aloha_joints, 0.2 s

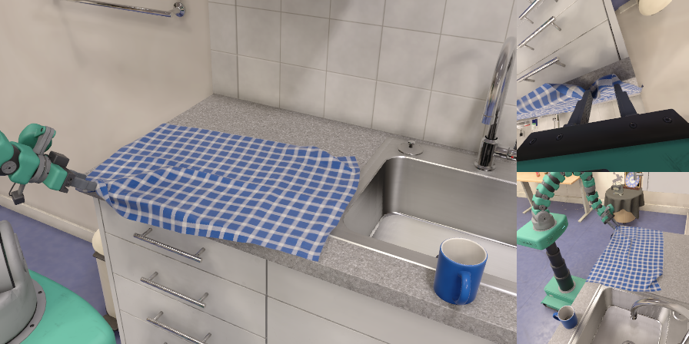R joints -57 17 8 31 -114 19 171, 508 293 18, 76 -20 -62, 28 96 3, 40. Torso joints 437. Camera -257 -625 713, 74 43 -51, 49 -87 -1
[-1.003, 0.298, 0.140, 0.533, -1.990, 0.339, 2.977, 0.37, 0.437]

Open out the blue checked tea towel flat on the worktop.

[-1.015, 0.280, 0.139, 0.542, -1.967, 0.341, 2.955, 0.49, 0.437]
